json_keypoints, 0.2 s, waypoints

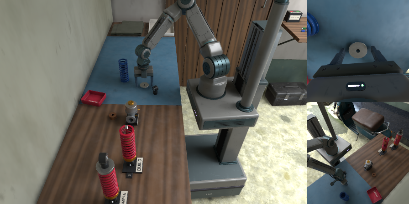R 429 -163 820, -1 0 -100, -100 0 1, 82. Base. Camera 475 986 1662, -7 -75 -65, -100 9 0
{"arm": {"points": [430.8, -163.4, 939.9, 480.3, -163.0, 819.3, 378.7, -163.0, 820.4]}, "base": [0.0, 0.0, 0.000]}

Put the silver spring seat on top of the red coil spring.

{"arm": {"points": [429.6, -163.0, 937.2, 479.6, -163.3, 816.9, 378.0, -162.0, 817.6]}, "base": [-0.3, 0.0, 0.000]}
